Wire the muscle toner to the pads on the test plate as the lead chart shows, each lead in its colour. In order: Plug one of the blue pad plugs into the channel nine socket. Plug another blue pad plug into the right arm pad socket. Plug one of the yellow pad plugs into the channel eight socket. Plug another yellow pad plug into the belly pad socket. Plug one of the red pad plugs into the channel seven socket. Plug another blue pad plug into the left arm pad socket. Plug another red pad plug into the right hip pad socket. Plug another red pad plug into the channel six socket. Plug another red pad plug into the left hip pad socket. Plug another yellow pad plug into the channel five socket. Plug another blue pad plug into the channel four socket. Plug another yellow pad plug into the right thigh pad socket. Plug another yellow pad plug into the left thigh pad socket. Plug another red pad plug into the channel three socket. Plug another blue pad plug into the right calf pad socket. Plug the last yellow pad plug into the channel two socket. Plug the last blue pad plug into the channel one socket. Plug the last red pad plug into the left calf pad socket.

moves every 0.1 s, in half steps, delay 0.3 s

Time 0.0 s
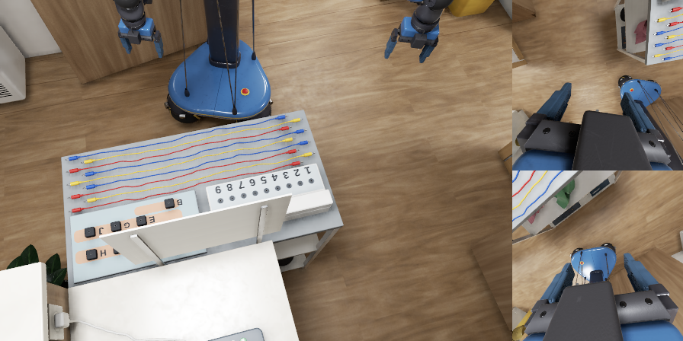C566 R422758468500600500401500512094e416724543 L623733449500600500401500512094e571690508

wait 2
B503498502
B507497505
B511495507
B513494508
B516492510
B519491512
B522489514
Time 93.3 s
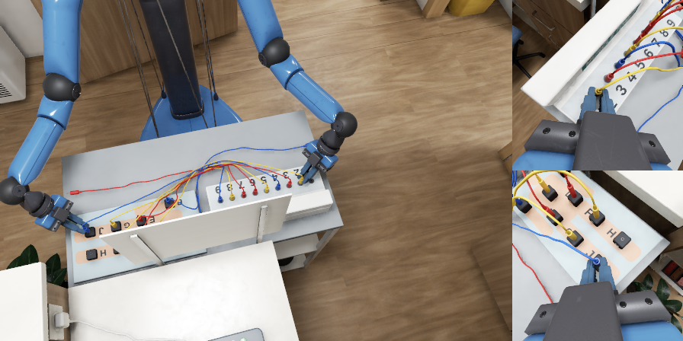C566 R384798330555581479465500406011e372741419 L552793372458581459430500571012e526743458

R502528506 L497528505
hold
L497522503506500500500
hold
hold
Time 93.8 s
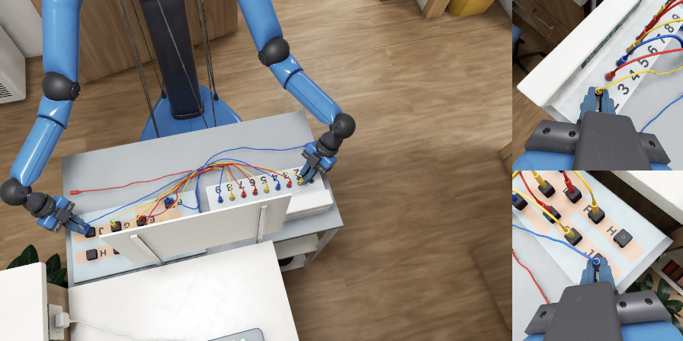C566 R384801330554581479464499407011e372740418 L552796373459582459430501571012e526743458

hold
R499514504502500501500 L499512502504500499500
R499504502500500500510 L500504500500500500510
R499502502
hold
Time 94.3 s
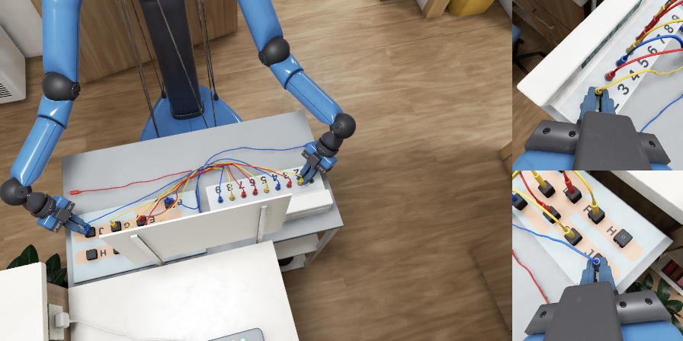C566 R384801330554581479464499407011e372741418 L552796373459581459430500571012e526743458

L500500500
R498494501 L502494501
R485476506501498504500 L511476511498498494500
R472458512501496510500 L521458523499498490500
R471458514503492520500 L519458526507502481500
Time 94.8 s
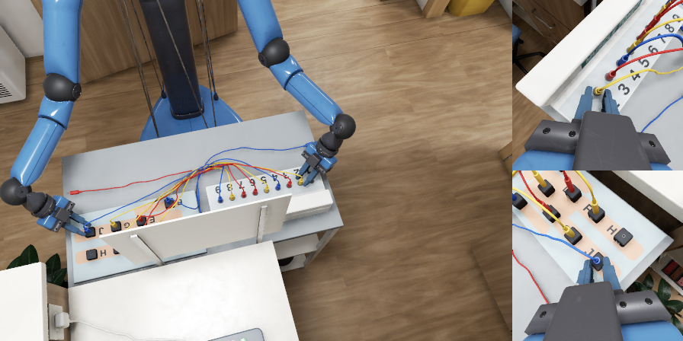C566 R384801330555581478464499407021e372742419 L552796372459581459430500571022e526744459

R475464515507488527500 L516464523516506475500
R479468514508484531500 L516466521521508471500
R481470513509482533500 L514468523521508471500
R482472519507484535500 L511474526519510472500
R486474526507484533500 L509478533521510471500
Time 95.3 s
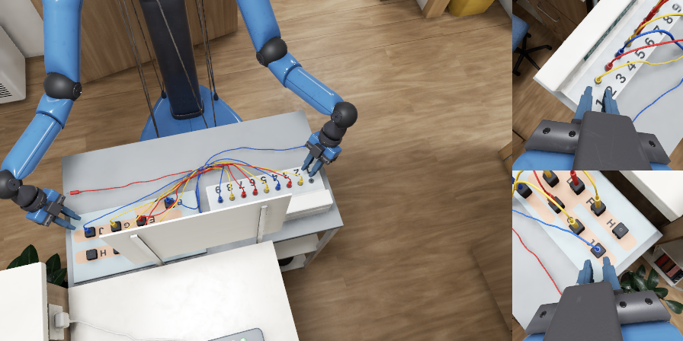C566 R378792333544588484470497405021e372742420 L556787378470588464431506572022e524745461

R490478534507484533500 L502482537521510471500
R493482537505484536500 L498490540519510470500
R496490540504486536500 L494498539519510470500
R498496540503486534500 L491502538519510472500
R503500541503486534500 L491506538519510472500
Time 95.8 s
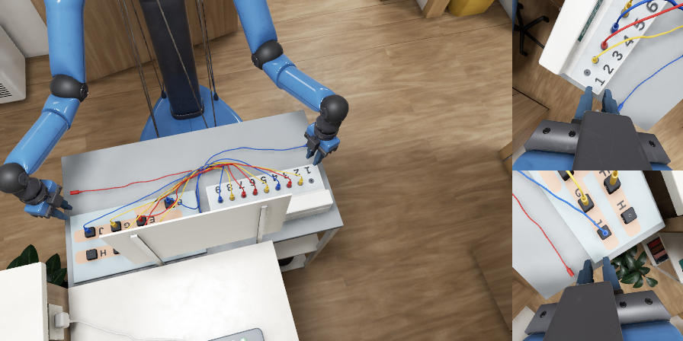C566 R374785339515599494486496401021e377743420 L559780386494598484440509579022e520746459

R505502540503486534500 L490510538521510470500
R505506542503488534500 L487514537521508470500
R505510540501488535500 L487518535519508470500
R507514540499486535500 L488520532519508470500
R506516538499488535500 L490524532521508471500
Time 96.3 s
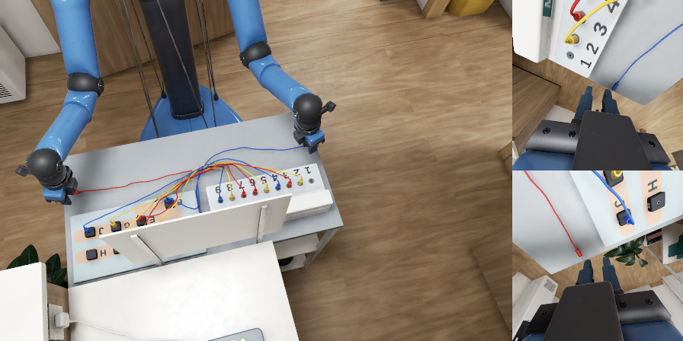C566 R374783350482598497501497400021e386749428 L557781396521598501451510586022e511751463

R505522536497490536500 L489528528521506471500
R506528531497490536500 L488534526519504470500
R507534527497490536500 L491536521519504470500
R506536523495490536500 L493538519519504470500
R502538516493490535500 L495540514519502470500
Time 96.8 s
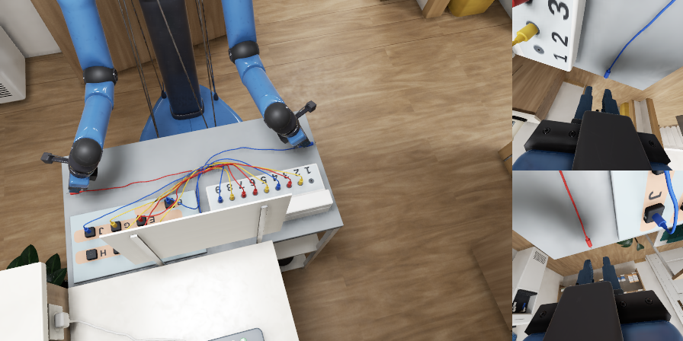C566 R375787361451587492513499401021e392756442 L554787405548586517459505591022e502756469

R501540510492490533500 L496540509517502471500
R502534508495494526500 L497532503512502476500
R503522503495496518500 L498522501508500483500
R500512500496498509500 L500510500504500491500
hold
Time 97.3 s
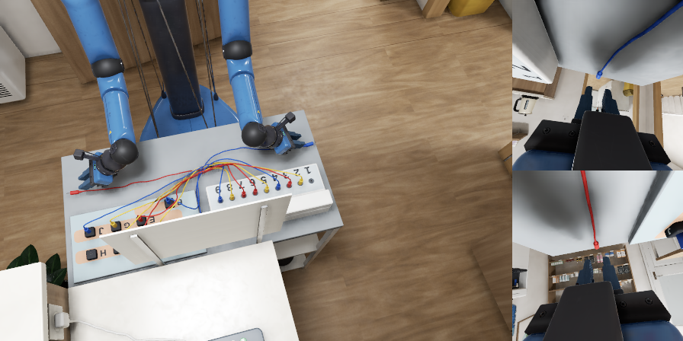C566 R376798366426565482523500403021e394759452 L552798410571564529462500593022e496757472

R500498500500500500500
hold
hold
hold
R482512495500508500500 L512510507498502501500
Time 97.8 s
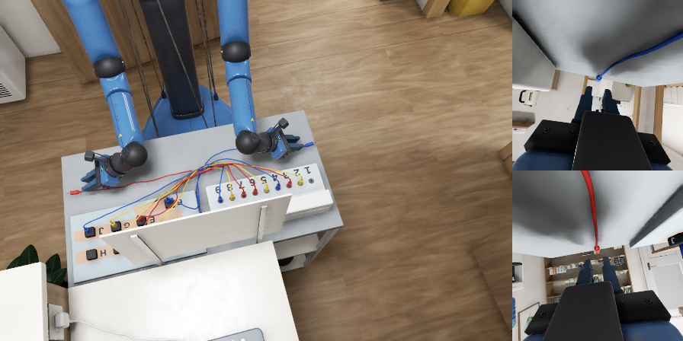C566 R376801367421557480525500403021e395759453 L552801410576557531463500593022e496757470

R466522488502514499500 L529520515498506501500
R458528489502510499500 L538528519
R457530493500504500500 L540530516
R465526495 L532526512
R478518496500500500479 L521518509500500500478
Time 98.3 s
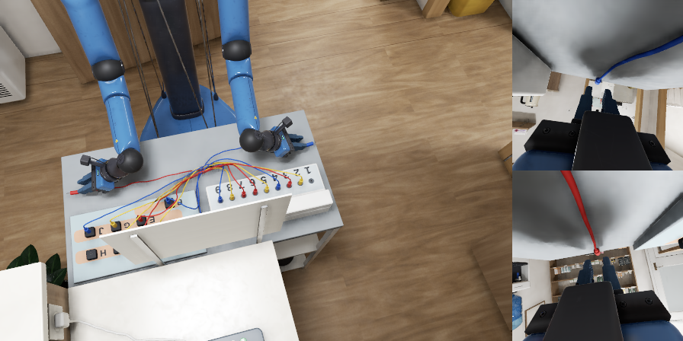C566 R372804365420558485519500402021e395758450 L556804412577558528465500594022e496757473

R489510499 L512510505
R496506499 L505506503
hold
hold
hold
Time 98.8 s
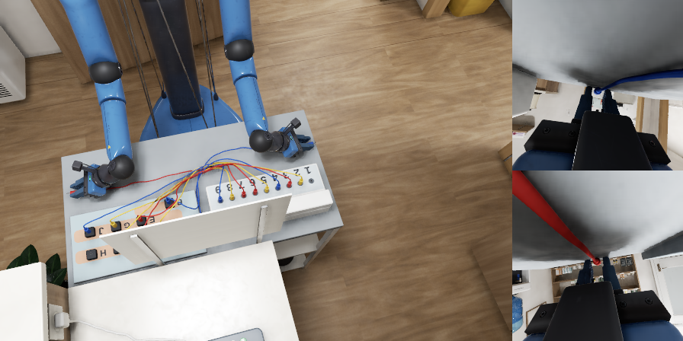C566 R365809364419557486518500402021e393758448 L563809415577558528465500594022e498758473

hold
hold
hold
R515482502500502492500 L490488494496500507500
R532462502497506482500 L478472489490498515500
R540448493495510474500 L475462486485496523500
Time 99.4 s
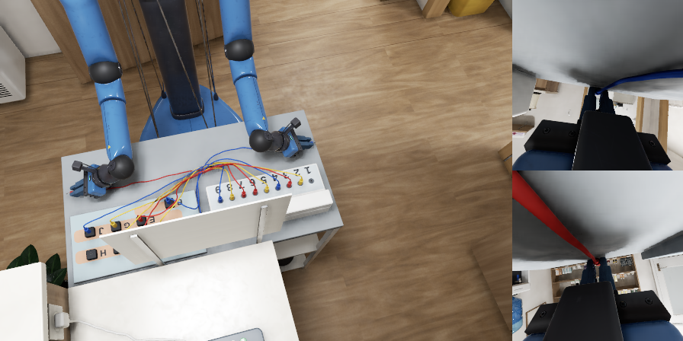C566 R365809364419557486518500402011e393758448 L563809415577558529465500594011e498758473

R540444485496512468500 L477458485484492527500
R537444476495514466500 L478456481483492527500
R533448468495514466500 L481458476483492527500
R529450461495514466500 L486462473483492527500
R528452457493514467500 L488462470481490528500
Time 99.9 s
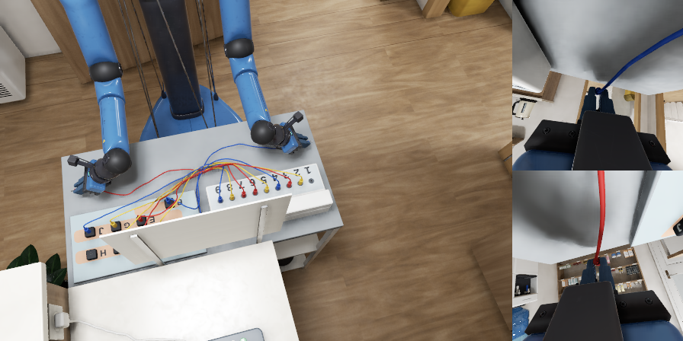C566 R373799362431571488511495401011e394758446 L558802412565572524462504592011e498758475

R525454456493514467500 L492462469480490526500
R521456455493514467500 L494464471480492526500
R521458453491516465500 L498464469480492526500
R518460452491516467500 L499466467481492528500
R516462450491516467500 L501470465481492528500
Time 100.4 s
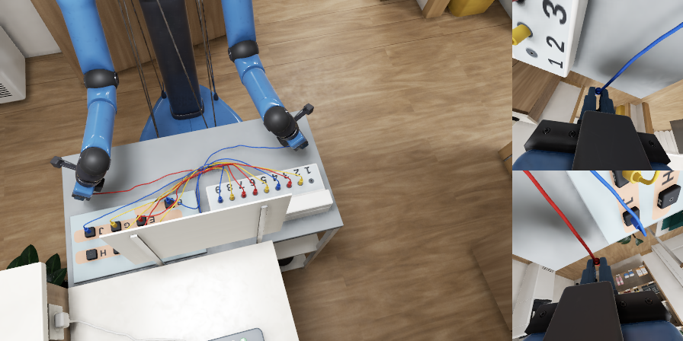C566 R380787353453588491496488401011e394752433 L554792405545588515454509588011e503756470

R515464448491516467500 L503470466480490526500
R515468446491516467500 L505472465480490526500
R512470445489516468500 L507472465480492526500
R512476445489516468500 L509474464480494526500
R512482443489516468500 L509476464481492528500
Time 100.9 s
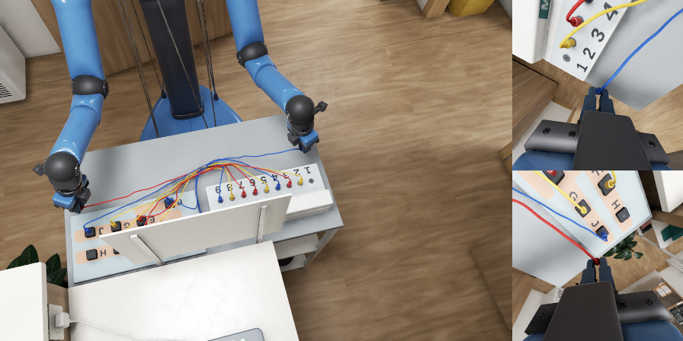C566 R386775338484598489475485404011e390744420 L554782395518598498443512581011e510752463

R510496444489516468500 L510478462481492528500
R508514446491516467500 L514484461481494528500
R503532456489516468500 L516496460481496528500
R499544467490516470500 L516510460481496528500
R498556478490518470500 L515528471481496530500
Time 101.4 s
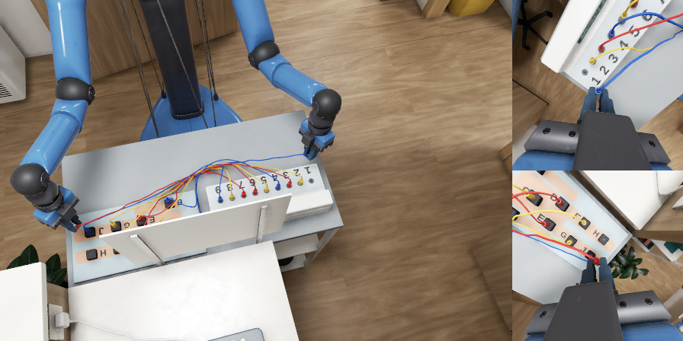C566 R389770322512597480456487411011e385735410 L556775385493598480434510574011e519746459

R496560486490518470500 L512540482483498527500
R497558495490514472500 L510542491483498523500
R496554499492512477500 L508536498488498518500
R496544501 L502530501494500510500
R498530501497502497500 L500522500499502504500
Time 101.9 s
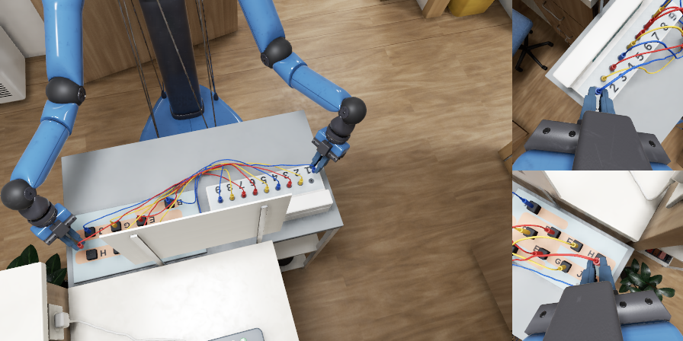C566 R390782313536588468439496421011e378735411 L560780375468587463430504571011e529742457

R500518500 L500514500502502501500
R500512500 L500508500
R500504500 L500504500
hold
hold
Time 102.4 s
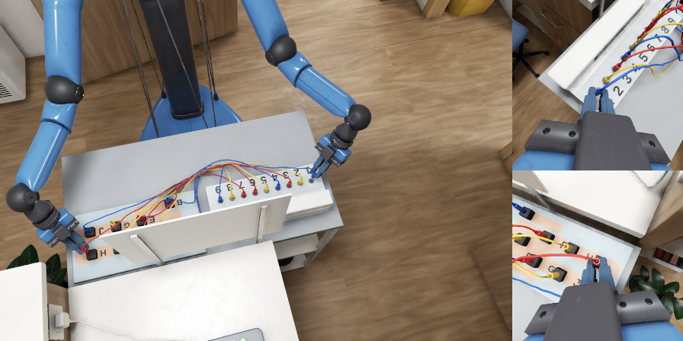C566 R389793313544582462435500424011e376737414 L561787375459582459430500571011e531740458

hold
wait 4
R500510500497500497500 L501508502499500502500
R500518500496500493500 L501516502497500503500
R500518500497500495500 L501516502497500503500
R500514500 L501514502
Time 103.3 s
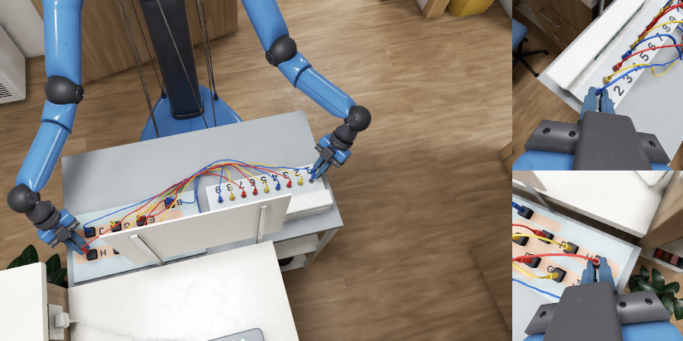C566 R389793313543582462435500424011e376737413 L561788375459582460430500571011e531740458

R500514500 L500514500
R501516502 L500516500
R499522502 L499522502502500499500
R499530504502500501500 L499528502503500497500
R501530504505500503500 L497528503505500497500
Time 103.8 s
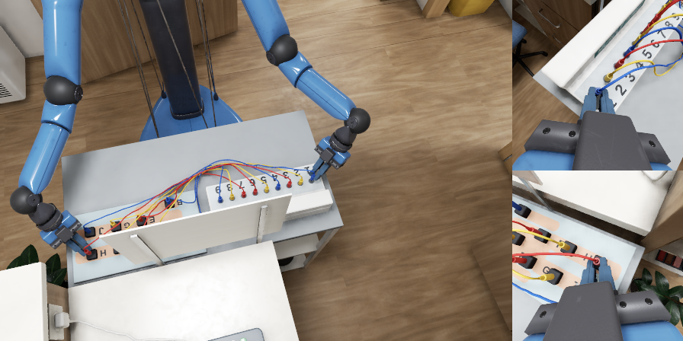C566 R389798313546579461435500424011e376737413 L561792375458580458430500571011e532740458

R502534506507500504500 L497532505508500498500
hold
R502528506
hold
hold
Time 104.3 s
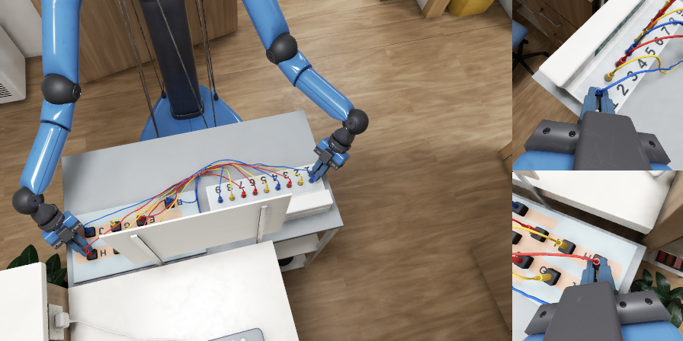C566 R389800313547579459435499424011e376736412 L561794375459580457430501571011e532739457

hold
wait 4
L499516502504500499500
L500502500500500500500
L500488500
L500474500
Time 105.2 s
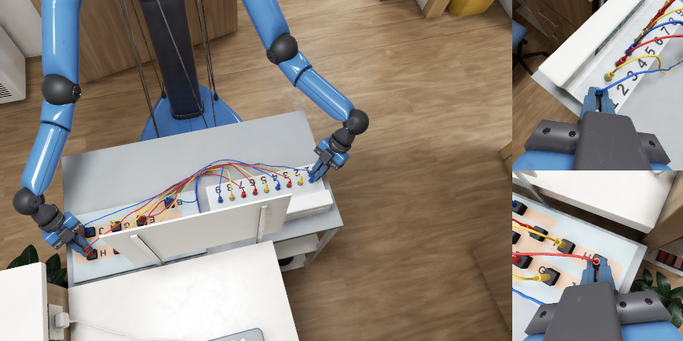C566 R389801313547579460435500424011e376736412 L561794375458580458430501571011e532739457

L499462498
L499464498
L498484499
hold
hold
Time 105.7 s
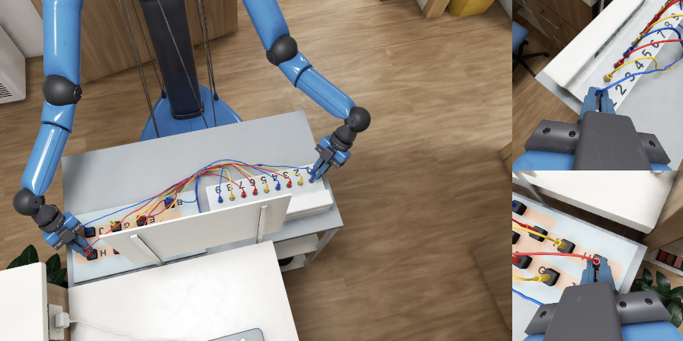C566 R389801313546579460435500424011e375736412 L562791375458580458430501571011e532740458

hold
L499500496
hold
hold
hold
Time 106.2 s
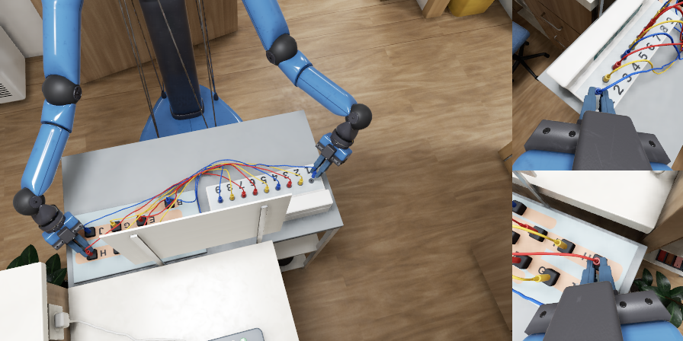C566 R389801313546579460435500424011e375736412 L562788376458580457430501571011e532741459

hold
hold
L498502494
L498502492
hold
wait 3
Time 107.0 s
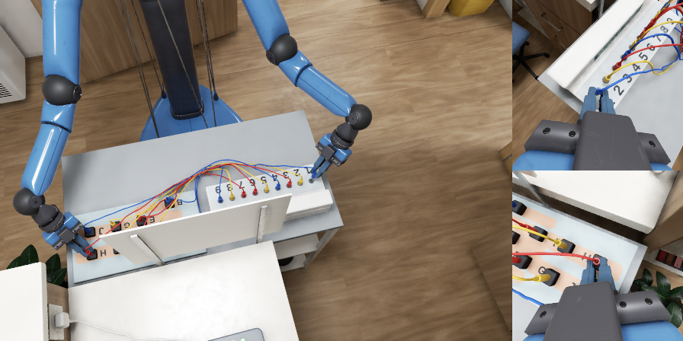C566 R389801313546579460435500424011e375736412 L561788375458580457430501571011e532740458

L497512497505500497500
L497520497511500493500
L497520495
L497516495503500497500
L499516498
L499520498
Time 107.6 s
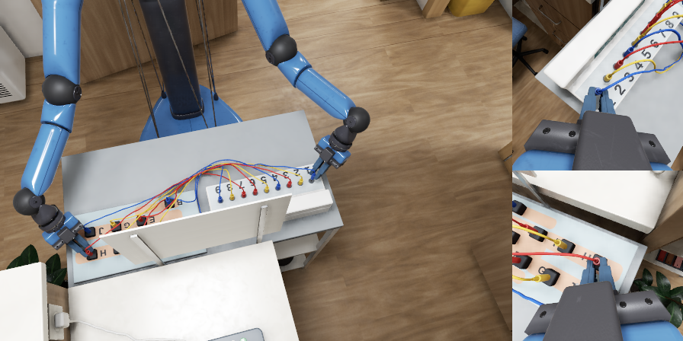C566 R389801313546579460435500424011e375736412 L561790375460583460430500571011e531740457

L498522499
L498528499504500499500
L498530501506500498500
L496532501
L496526501506500498500
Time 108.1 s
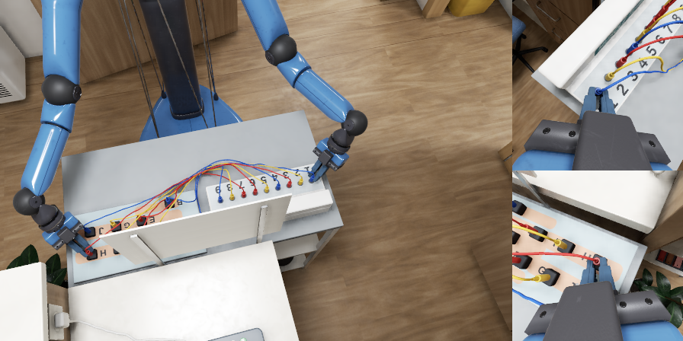C566 R389801313546579460435500424011e375736412 L561794375461583461430500571011e531740457

hold
hold
R499514504502500501500 L498514499502500499500
R499504502500500500510 L499506496500500500510
R498502501 L499504496
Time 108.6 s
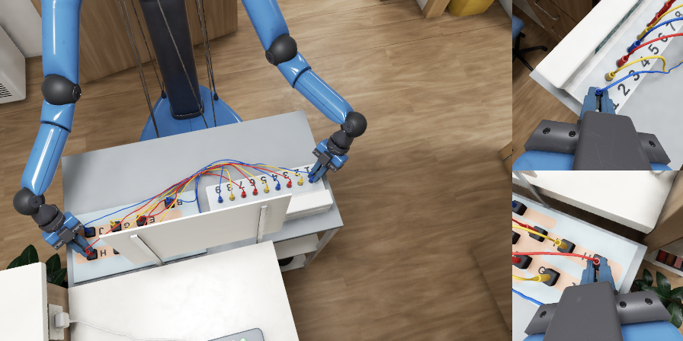C566 R389801313546579460435500424011e376736412 L561796375461584462430500571011e532739456

hold
hold
L500500500
hold
R499494502 L501496504
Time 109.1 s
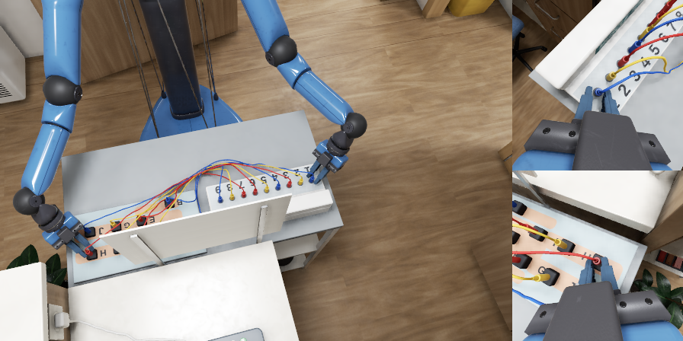C566 R389801313547579460435500424021e375737413 L561796374461584462430500571021e531740457

R489478513 L511478511
R475458523 L522454521
R465442532 L529436530
R460432536500500500529 L532428535500500500529
R458428538 L534424534
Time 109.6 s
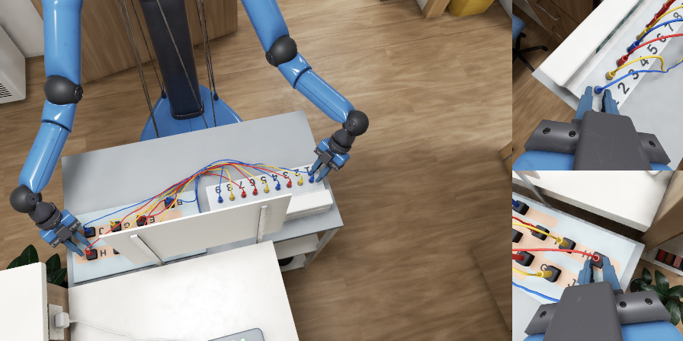C566 R388799314546579460435500424021e375738415 L562794375461584462430500571021e531740457

R462432535 L534428532
R468446527 L528442528
R477460521 L520458520
R489478511 L511478510
hold
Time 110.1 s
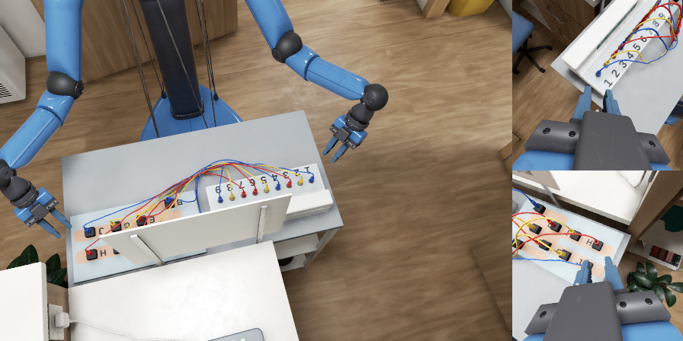C566 R376780324546579459435499424035e372745423 L572773385462584461430501571032e536739460

hold
hold
hold
hold
hold
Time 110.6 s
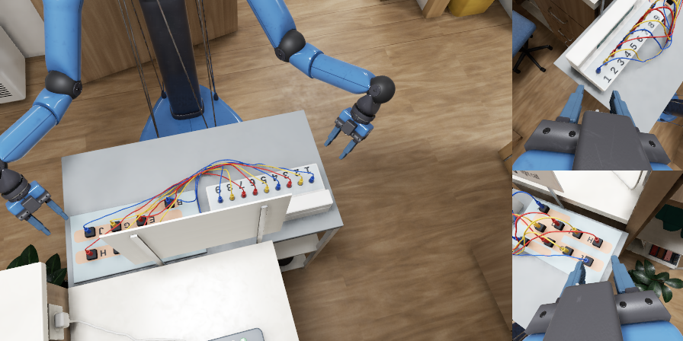C566 R374776326546579460435499424050e371745424 L574769387461584462430500571050e538738461

hold
L501498504
hold
hold
hold
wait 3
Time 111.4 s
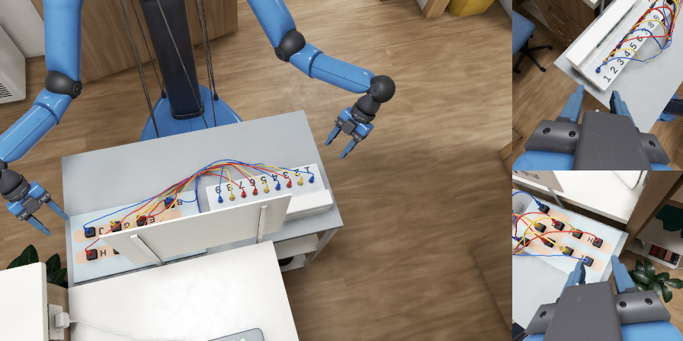C566 R374776326546579460435499424050e371745424 L574769387461584462430500571050e538738461

hold
hold
hold
hold
hold
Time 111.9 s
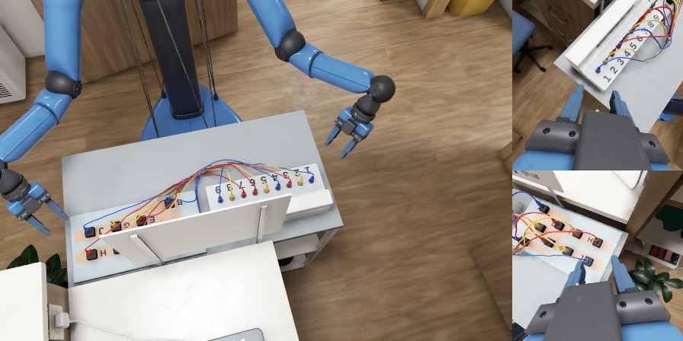C566 R374776326546579460435499424050e371745424 L574769387461584462430500571050e538738461

done
